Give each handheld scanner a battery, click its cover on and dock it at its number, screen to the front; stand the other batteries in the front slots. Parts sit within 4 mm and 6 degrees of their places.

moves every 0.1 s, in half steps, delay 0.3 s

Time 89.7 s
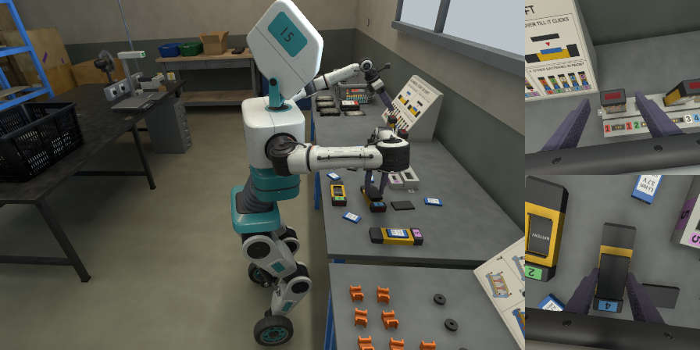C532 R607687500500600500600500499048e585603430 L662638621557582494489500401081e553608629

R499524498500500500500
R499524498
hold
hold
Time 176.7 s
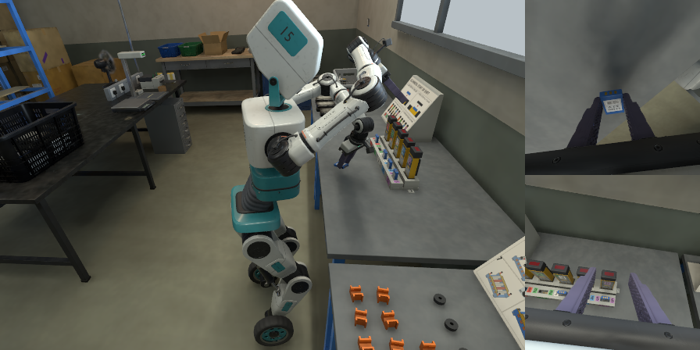C532 R631596530569571492489500401059e575568464 L589681556488593535418511443037e571595593

L601480573462468440500e410516607
L601476573463468442500
L602476574461466443500
L602476579460466441500
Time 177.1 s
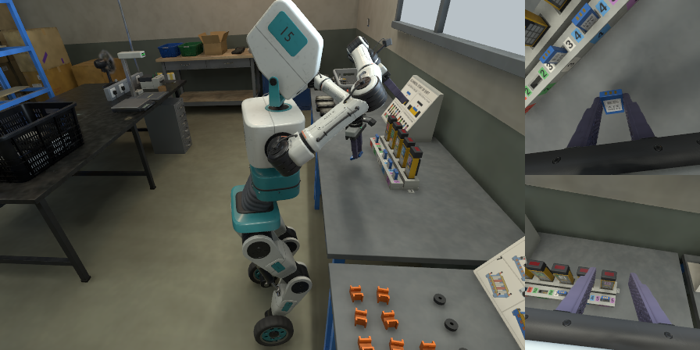C532 R631596530569571492489500401059e575568463 L611677571524597508442521421037e555593622

L600476580463468442500
L590484573469472451500
L575496563475478459500
L548512542485486472500e492536506
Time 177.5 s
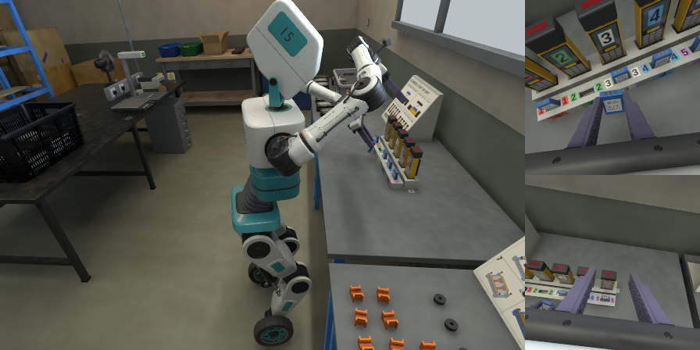C532 R631596530569571492489500401059e575568464 L634672587562578492472512405037e538602640

L523524522492492486500
L510518507
hold
L501502497
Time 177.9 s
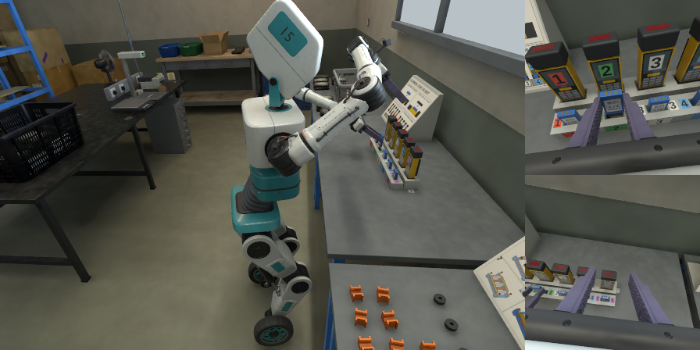C532 R631596530569572492489500401059e575568464 L647671598580559490487502401037e531612644

hold
L500504500
L500512500
L500524500499500498500
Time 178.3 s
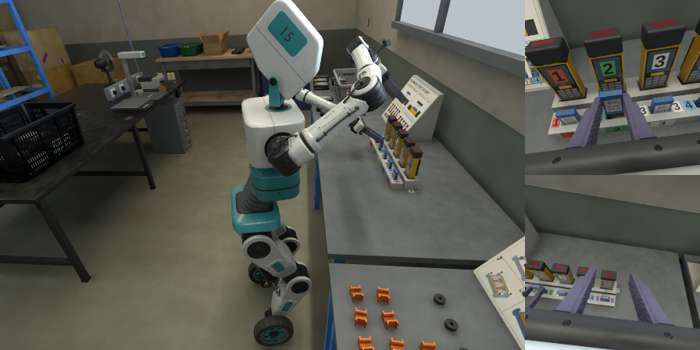C532 R631596530569571492489500401059e575568464 L648674599582557490488500401037e532613644

L500532500
L498534501
L500532500
L502530499
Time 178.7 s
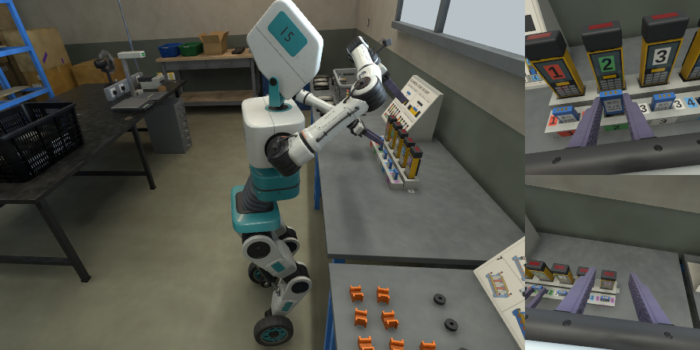C532 R631596530569571492489500401059e575568464 L648676599582557490488500401037e532615643

L500516500
hold
L500504500500500500500
hold
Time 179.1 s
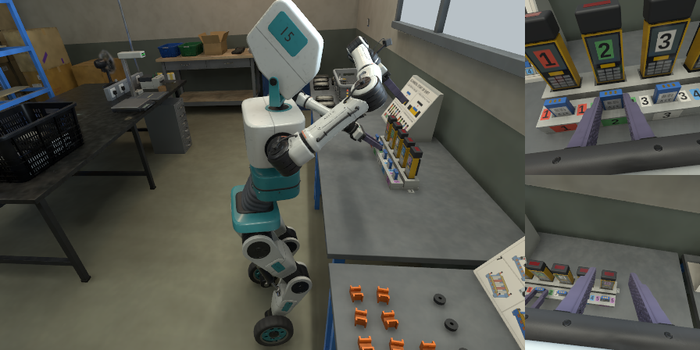C532 R631596530569572492489500401059e575568464 L648683599582557490488500401037e533619643

hold
L500504500501500502522
hold
hold
hold
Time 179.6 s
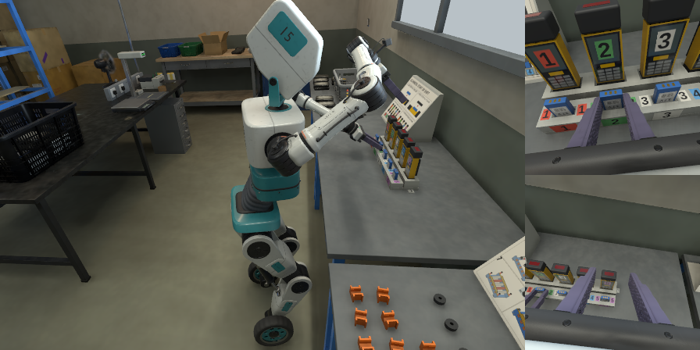C532 R631596530569571492489500401059e575568464 L648683599582556490488500401037e533620643

hold
L500498500
hold
hold
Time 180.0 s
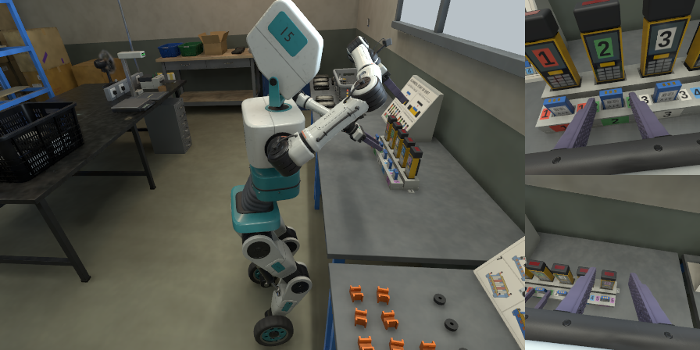C532 R631596530569572492489500401059e575568464 L648684599582556491488501401059e533620643

hold
L490486502
L477472504
L462454504e463472519
L449444504e450470521
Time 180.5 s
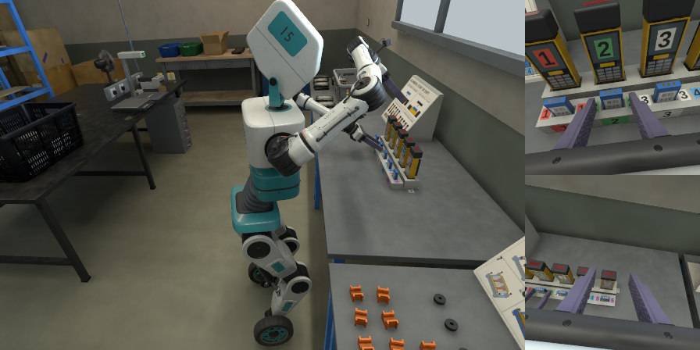C532 R631596530569571492489500401059e575568464 L648683599582557491488501401059e533619643

Re500496500 L440436508e436474523
L433434508e428482520
L433440507e426488516
L437444507e429492513
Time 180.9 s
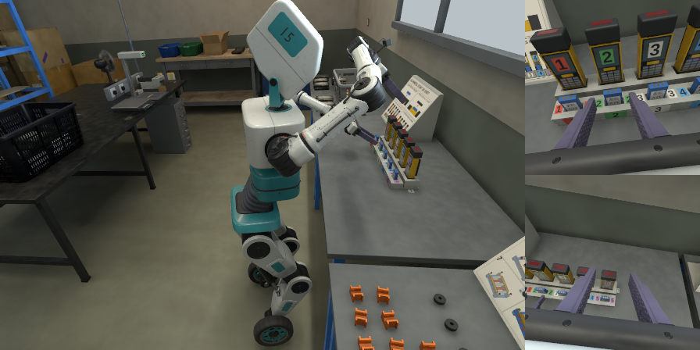C532 R631596530569572492489500401059e575568464 L639673600582556491488501401059e525615647

L452458505e444496508
L467474504
L486488502
L496496500
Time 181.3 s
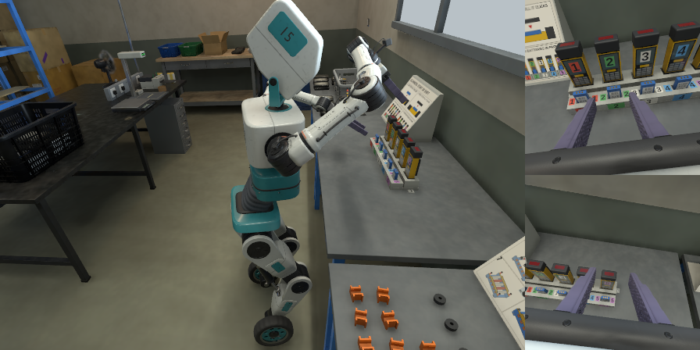C532 R631596530569572492489500401059e575568464 L625660602582556491488501401059e510612651

hold
hold
hold
hold
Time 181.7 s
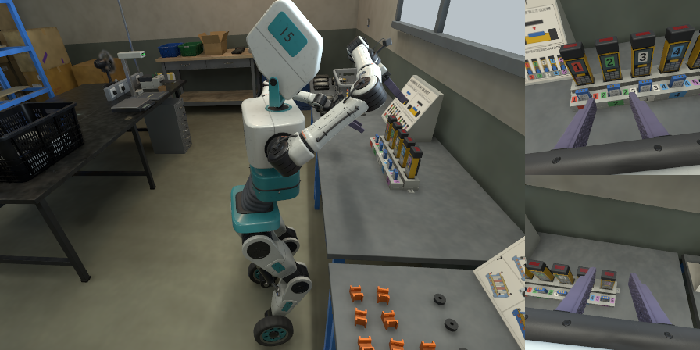C532 R631596530569572492489500401059e575568464 L622657602582556491488501401059e505612651

hold
hold
hold
hold
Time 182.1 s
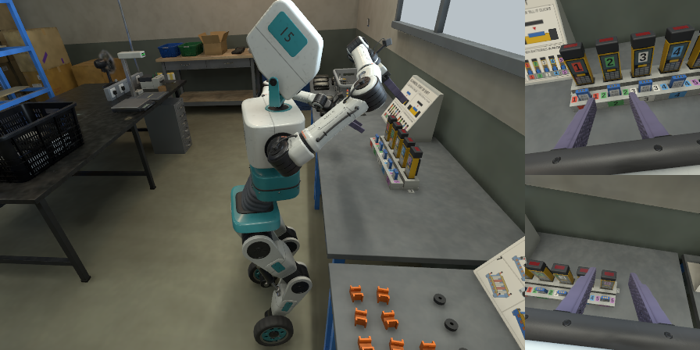C532 R631596530569571492489500401059e575568464 L622657602582556491488501401059e505612651

hold
hold
hold
hold
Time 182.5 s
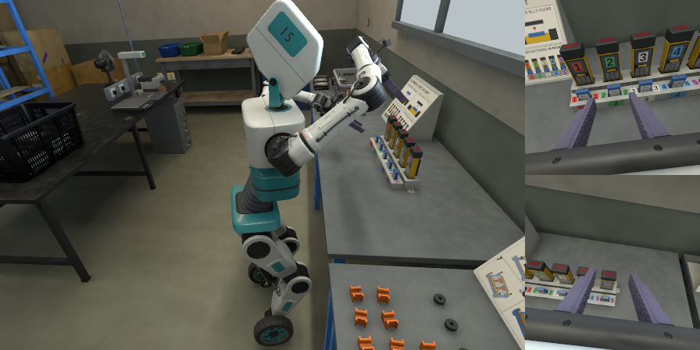C532 R631596530569571492489500401059e575568464 L622657602582556491488501401059e505612651

done
